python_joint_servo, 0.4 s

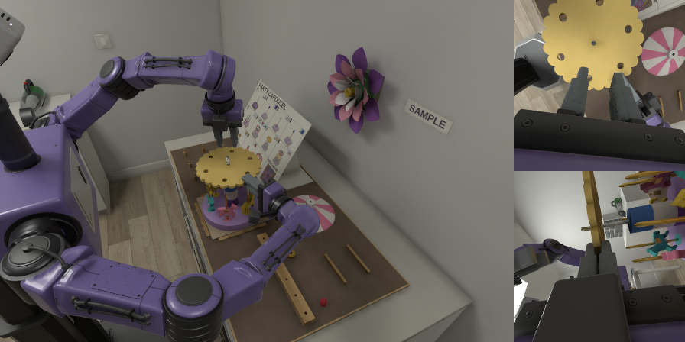R joints 89 47 77 76 33 -90 12, 541 -106 208, -23 97 0, 1 1 -100, 7. L joints 126 -9 79 52 -15 -135 -15, 507 -59 330, 13 20 -97, 84 -54 0, 30. Torso joints 740. Camera 280 -686 755, 35 70 -63, 89 -45 -1
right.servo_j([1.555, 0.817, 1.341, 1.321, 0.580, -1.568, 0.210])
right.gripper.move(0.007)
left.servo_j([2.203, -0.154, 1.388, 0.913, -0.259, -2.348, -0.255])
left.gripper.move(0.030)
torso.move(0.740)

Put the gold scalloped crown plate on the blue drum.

right.servo_j([1.466, 0.785, 1.333, 1.268, 0.579, -1.589, 0.135])
right.gripper.move(0.000)
left.servo_j([2.201, -0.152, 1.388, 0.918, -0.263, -2.344, -0.255])
torso.move(0.741)
